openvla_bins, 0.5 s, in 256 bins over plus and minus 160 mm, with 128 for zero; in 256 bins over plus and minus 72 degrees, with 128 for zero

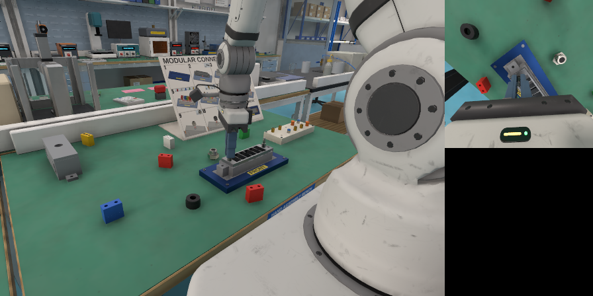R 19 10 626, -4 90 42, -20 -42 88, 7. Base. Camera 346, 4 -91 -42

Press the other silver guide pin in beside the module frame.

128 126 127 128 128 128 41 128 128 128
